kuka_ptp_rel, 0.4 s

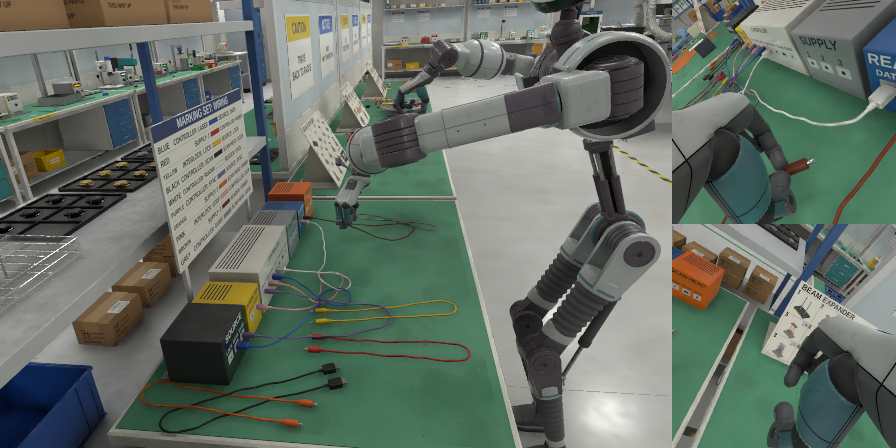R joints 135 106 -107 134 67 -73 41, 476 -497 310, 0 0 -100, 99 -17 0, 10, tips 25 36 133, 26 80 135, 9 54 93. L joints 98 11 -105 87 63 -105 153, 682 -36 43, 1 0 -100, -29 -96 0, 0, tips 24 -45 133, 28 -67 135, 9 -54 83. Torso joints 510. Base. Camera 501 1360 675, 14 -90 -40, -99 -13 -5

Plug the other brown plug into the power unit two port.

R: PTP_REL {A1 0.19, A2 0.29, A3 0.33, A4 0.01, A5 0.29, A6 -0.08, A7 -0.33}
R: GRIP(10.2)
L: PTP_REL {A1 1.66, A2 2.45, A3 0.52, A4 -6.87, A5 9.41, A6 -1.77, A7 9.58}
L: GRIP(0.2)
L: SET_thumb({thumb_x 0.1, thumb_y -2.9, thumb_z -0.8})
L: SET_index({index_x 0.3, index_y 2.9, index_z -0.3})
L: SET_middle({middle_x 0.0, middle_y -1.3, middle_z -2.6})
SET_torso({t1 -1.4})
